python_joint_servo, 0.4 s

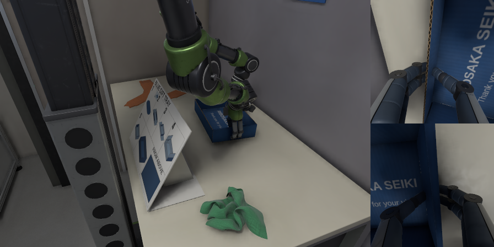R joints -35 12 55 43 -45 104, 431 92 31, 4 1 -100, -9 -100 -1, 18, tips 0 -18 144, 12 17 145, -12 16 146. L joints 3 24 41 -3 -92 -8, 541 246 44, 21 -3 -98, -97 8 -21, 0, tips 0 6 146, 12 -8 146, -12 -8 147. Torso joints 842. Base. Camera 0 -667 625, 23 81 -53, 95 -30 -4
right.servo_j([-0.619, 0.205, 0.955, 0.752, -0.781, 1.815])
right.gripper.move(0.018)
right.move_thumb(0.000, -0.018, 0.144)
right.move_index(0.012, 0.017, 0.145)
right.move_middle(-0.012, 0.016, 0.146)
left.servo_j([0.055, 0.421, 0.711, -0.051, -1.612, -0.133])
left.gripper.move(0.000)
left.move_thumb(0.000, 0.006, 0.146)
left.move_index(0.012, -0.008, 0.146)
left.move_middle(-0.012, -0.008, 0.147)
torso.move(0.842)
base.move(0.000, 0.000, 0.000)

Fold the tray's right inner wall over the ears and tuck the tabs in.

right.servo_j([-0.616, 0.194, 0.971, 0.736, -0.788, 1.826])
right.gripper.move(0.001)
right.move_thumb(0.000, 0.002, 0.136)
right.move_index(0.012, 0.001, 0.139)
right.move_middle(-0.012, 0.000, 0.139)
left.servo_j([0.057, 0.430, 0.678, -0.052, -1.589, -0.131])
left.move_thumb(0.000, -0.006, 0.141)
left.move_index(0.012, 0.006, 0.139)
left.move_middle(-0.012, 0.010, 0.138)
